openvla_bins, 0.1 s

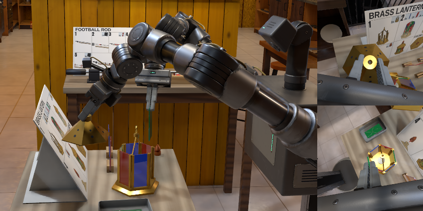R -25 4 1662, -9 96 -26, -99 -6 14, 2. L -204 25 1484, -58 69 44, 37 -26 89, 29. Camera 1559, 3 -96 -28

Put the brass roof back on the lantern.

128 135 124 127 131 129 0 128 128 128 128 128 128 1
